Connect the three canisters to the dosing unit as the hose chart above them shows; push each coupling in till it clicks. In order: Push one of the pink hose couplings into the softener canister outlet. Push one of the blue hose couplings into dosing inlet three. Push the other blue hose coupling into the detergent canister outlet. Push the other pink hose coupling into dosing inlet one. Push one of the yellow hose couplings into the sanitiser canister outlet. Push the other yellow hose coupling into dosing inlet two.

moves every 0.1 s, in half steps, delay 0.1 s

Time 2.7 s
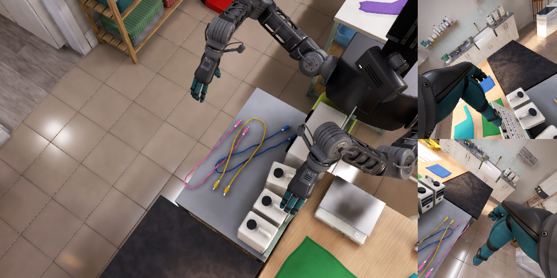C567 R486794429500600501444501417096t515488623i521606624m504606625r487607622e533789520 L548771326500600500557500582096t515512623i521394624m504394625r487393622e630783349

hold
Lm500502500
Li498500500m500519499r500511501
Li496500500m500544485r500542494
Li495500500m502555462r502564467
Lm502541456r503551448
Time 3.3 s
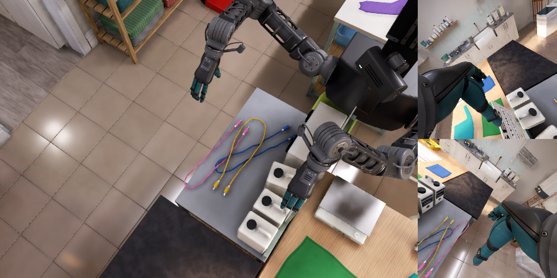C567 R486794429500600501444501417096t515488623i521606624m504606625r487607622e533789520 L548771326500600500557500582081t515512623i517394624m504438610r488437614e630783349

Li498500500m502518469r502524455
Lr501503476
Lm500501493r500500492
hold
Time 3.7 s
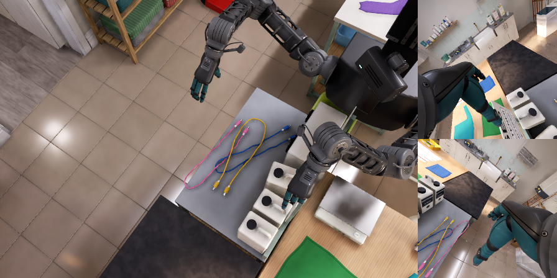C567 R486794429500600501444501417096t515488623i521606624m504606625r487607622e533789520 L548771326500600500557500582072t515512623i516395624m506456578r490460568e630783349

Rm500498500 Lr500500498
Ri498500500m500481499r500489501
Ri496500500m500456485r500458494
Ri495500500m502445462r502437467
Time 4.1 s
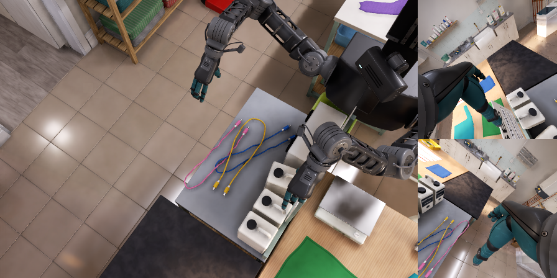C567 R486794429500600501444501417092t515488623i519606624m504584623r487591622e533789520 L548771326500600500557500582072t515512623i516395624m506457575r490460566e630783349

Rm502458456r503449447
Ri498500500m502482469r502477457
Rr501496479
Rm500499494r500499493
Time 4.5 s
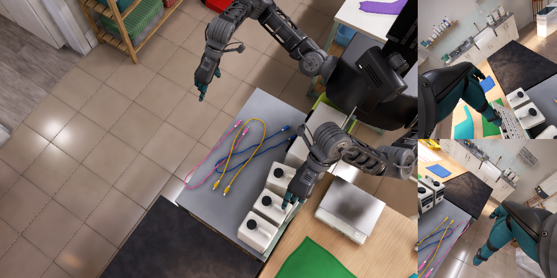C567 R486794429500600501444501417071t515488623i516605624m506544579r490540571e533789520 L548771326500600500557500582072t515512623i516395624m506457575r490460566e630783349

Rm500500495r500500495
R500498500 L500498500
R500492500e500492500 L500492500e500492500
R500484500e500484500 L500484500e500484500
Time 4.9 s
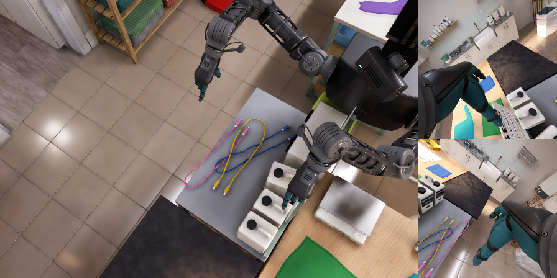C567 R486793429500600501444501417072t515488623i516605624m506544574r490540566e533788520 L548770326500600500557500582072t515512623i516395624m506457575r490460566e630782349

R500478500e500476500 L500476500e501478498
R500472500e500470500 L500470500e501470498
R500464500e500462500 L500464500e500464500
R500456500e498458499 L500458500e501458503
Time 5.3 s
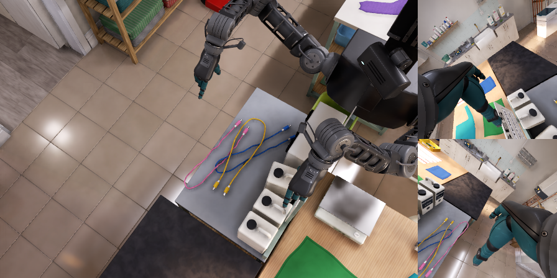C567 R486787429500600501444501417072t515488623i516605624m506544574r490540566e533782520 L549763326500600500557500582072t515512623i516395624m506457575r490460566e630776349

R500450500e498456496 L500450500e500450507
R500450500e498456496 L500448500e499448509
R500456500e498458499 L499456502e501456503
R500462500e500460500 L500462500e499462497
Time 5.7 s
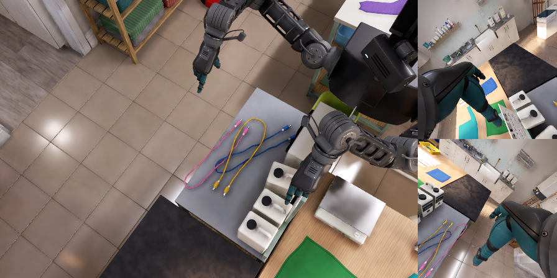C567 R486776429500600501444501417072t515488623i516605624m506544574r490540566e533773519 L548753326500600500557500582072t515512623i516395624m506457575r490460566e630765350

R500462500e500460500 L500462500e499462497
R500460500e500460500 L498460499e500460500
R500458500e500458500 L498458499e499458502
R500456500e500456500 L500456500e500456500
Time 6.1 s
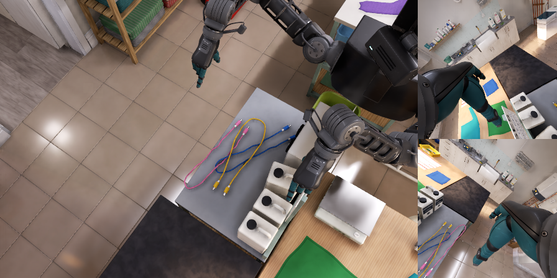C567 R486767429500600501444501417072t515488623i516605624m506544574r490540566e533764519 L548744325500600500557500582072t515512623i516395624m506457575r490460566e630756350

R500456500e500456500 L500456500e500456500
R500458500e500458500 L500458500e501458498
R500458500e500458500 L500458500e500458500
R500458500e500458500 L500458500e500460500
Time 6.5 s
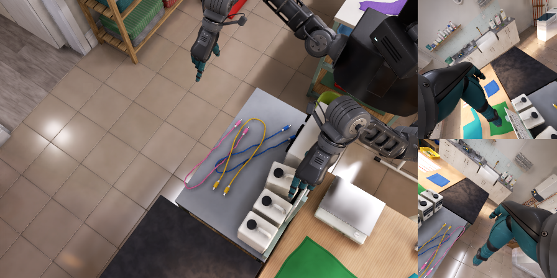C567 R486758429500600501444501417072t515488623i516605624m506544574r490540566e533754519 L548735325500600500557500582072t515512623i516395624m506457575r490460566e630747350

R500456500e500458500 L500456500e500458500
R500458500e500458500 L500458500e501458498
R500458500e500458500 L500458500e500456500
R500458500e500458500 L500460500e500458500
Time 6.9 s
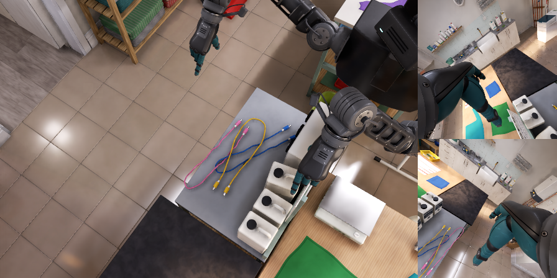C567 R486748429500600501444501417072t515488623i516605624m506544574r490540566e533745519 L548725325500600500557500582072t515512623i516395624m506457575r490460566e630738350

R500460500e500458500 L500460500e500460500
R500462500e500460500 L500462500e499462497
R500460500e500460500 L500460500e500460500
R500460500e500460500 L500460500e500460500
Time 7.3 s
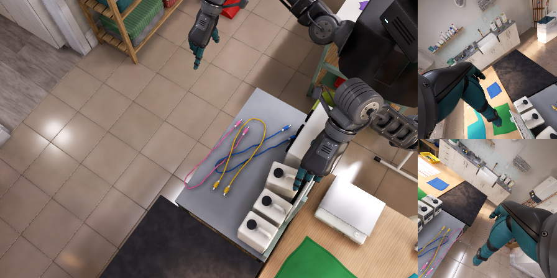C567 R486740429500600501444501417072t515488623i516605624m506544574r490540566e533736519 L548717325500600500557500582072t515512623i516395624m506457575r490460566e630729350

R500458500e500460500 L500458500e499458502
R500458500e500458500 L500458500e499458502
R500460500e500458500 L500458500e500458500
R500460500e500460500 L500460500e501460498
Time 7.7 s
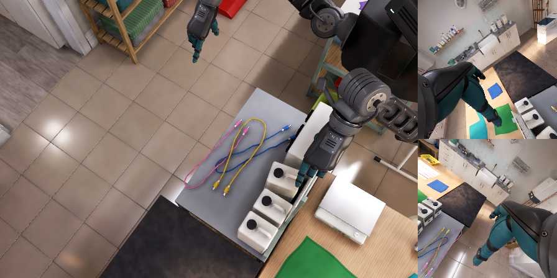C567 R486731429500600501444501417072t515488623i516605624m506544574r490540566e533727519 L548708326500600500557500582072t515512623i516395624m506457575r490460566e630720351

R500460500e500460500 L500462500e499462497
R500460500e500460500 L500460500e498462499
R500458500e500458500 L500458500e500458500
R500460500e500458500 L500458500e500458500
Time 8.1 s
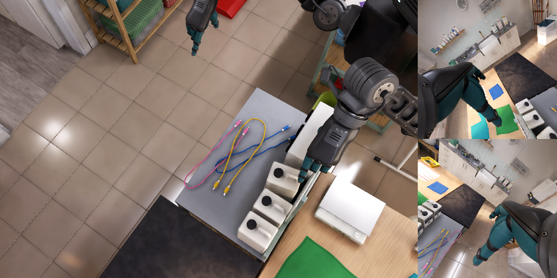C567 R486722429500600501444501417072t515488623i516605624m506544574r490540566e533718519 L548699326500600500557500582072t515512623i516395624m506457575r490460566e630711350

R500458500e500458500 L500458500e500456500
R500458500e500458500 L500460500e500458500
R500464500e500460500 L500464500e499464497
R500472500e502464504 L500470500e498472492
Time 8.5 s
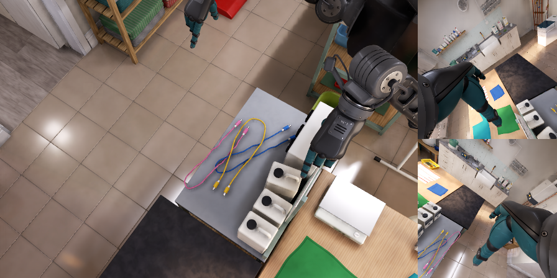C567 R486713429500600501444501417072t515488623i516605624m506544574r490540566e533709519 L548690326500600500557500582072t515512623i516395624m506457575r490460566e630703350

R500480500e502472504 L500478500e500480493
R500486500e502484501 L500488500e501488496
L500496500
hold
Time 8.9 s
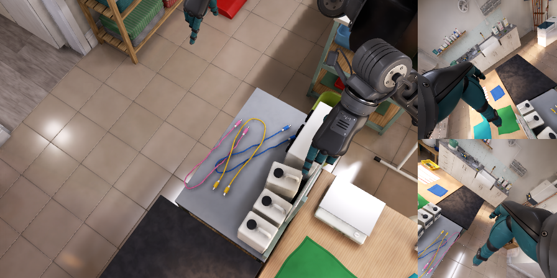C567 R486710429500600501444501417072t515488623i516605624m506544574r490540566e533705520 L548687326500600500557500582072t515512623i516395624m506457575r490460566e630700349

hold
hold
L501498498
L504498493499500502500
L507498483498498503500
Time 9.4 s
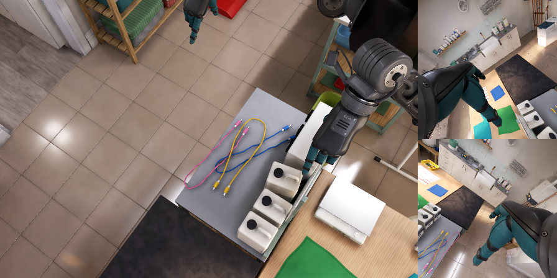C567 R486710429500600501444501417072t515488623i516605624m506544574r490540566e533706520 L549687325500600499557501582072t515512623i516395624m506457575r490460566e630700349

L512500472497498508500
L516502462496498509500e524516461
L521504454495496511500e534516453
L526510447492496512500e537526448
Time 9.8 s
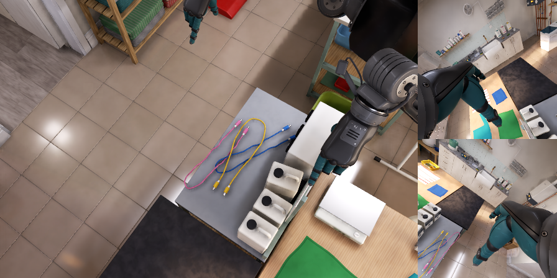C567 R486710429500600501444501417072t515488623i516605624m506544574r490540566e533706520 L552687317493600496555507583072t515512623i516395624m506457575r490460566e635703341

L531518444492496512500e545534444
L536528442493496510500e557534440
L542540444492498509500e566542438
L546556449491500506500e572550440
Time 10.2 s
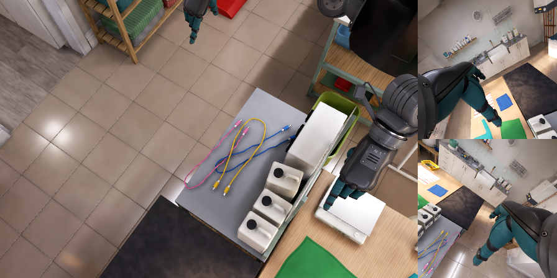C567 R486710429500600501444501417072t515488623i516605624m506544574r490540566e533706520 L559694305486598490552516584072t515512623i516395624m506457575r490460566e647711328

L549570456492500504500e578552444
L552582465494502501500e587554450
L556596477497504498500e589550457
L557606490499504494500e596550465
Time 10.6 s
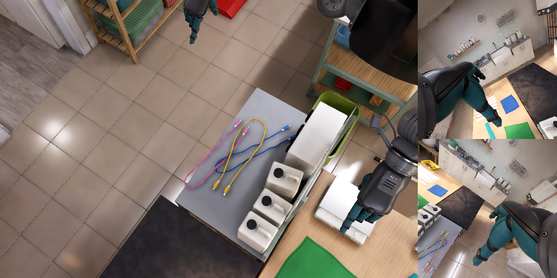C567 R486710429500600501444501417072t515488623i516605624m506544574r490540566e533706520 L571712297484598485553521582072t515512623i516395624m506457575r490460566e666723317

L559616501503506492500e597548474
L563618511504506491500e593544480
L565614522507506490500e586538490
L565612529509508490500e584534496
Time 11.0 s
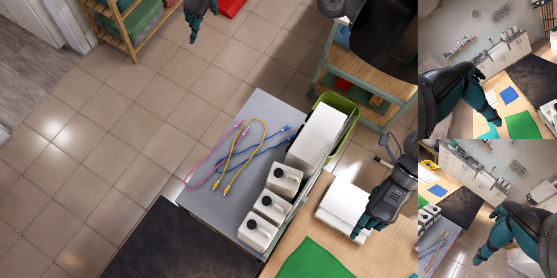C567 R486710429500600501444501417072t515488623i516605624m506544574r490540566e533706520 L584737300490599488558516580072t515512623i516394624m506457575r490460566e686733313

L561604534511508488500e577528501
L558592536511506488500e567522504
L550578536511506491500e556518506
L544562532510504492500e546512507
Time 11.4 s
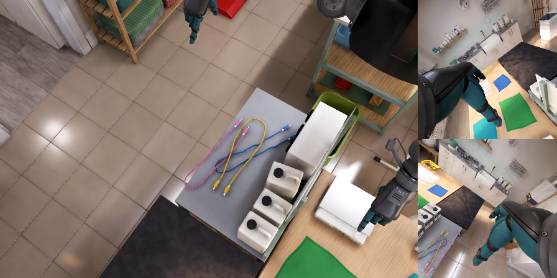C567 R486710429500600501444501417072t515488623i516605624m506544574r490540566e533706520 L597758308497600496562505578072t515512623i516394624m506457575r490460566e701738314

L534546525506502494500e534508506
L522528517505502496500
L509514508
L502502501
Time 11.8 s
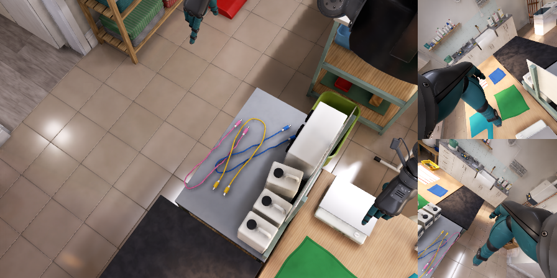C567 R486710429500600501444501417072t515488623i516605624m506544574r490540566e533706520 L603765312500600500564500577072t515512623i516394624m506457575r490460566e707739315

hold
hold
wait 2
B500496502
B500490506
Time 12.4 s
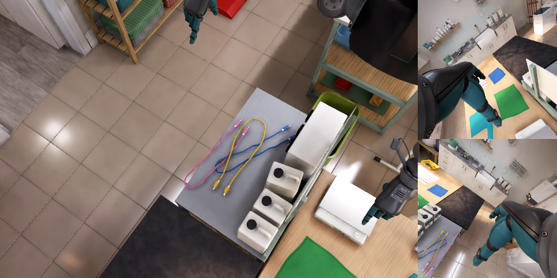C567 R486710429500600501444501417072t515488623i516605624m506544574r490540566e532706520 L603765312500600500564500577072t515512623i515394624m506457575r490460566e706739316

B500482510
B500474514
B499466517
B498460521
